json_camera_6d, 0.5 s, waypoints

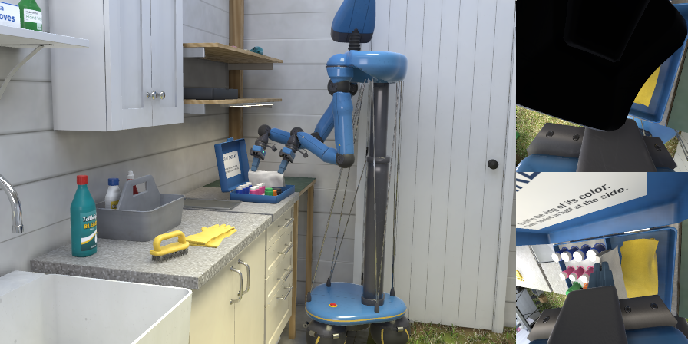R -22 -13 3028, -26 94 -21, 28 29 91, 2. L 122 -3 2981, -40 90 -16, 29 28 91, 3. Base. Camera 538, 1 -99 -14
{"right": {"position": [-0.022, -0.013, 3.028], "rotation": [-0.922, -0.180, 0.342, 0.283, 0.288, 0.915], "gripper": 0.002}, "left": {"position": [0.122, -0.003, 2.981], "rotation": [-0.872, -0.317, 0.373, 0.288, 0.284, 0.914], "gripper": 0.003}, "base": [0.000, 0.000, 0.000]}

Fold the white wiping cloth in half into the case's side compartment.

{"right": {"position": [-0.020, -0.013, 3.036], "rotation": [-0.922, -0.185, 0.339, 0.283, 0.272, 0.920], "gripper": 0.000}, "left": {"position": [0.125, -0.003, 2.988], "rotation": [-0.875, -0.320, 0.363, 0.281, 0.276, 0.919], "gripper": 0.000}, "base": [0.000, 0.000, 0.000]}
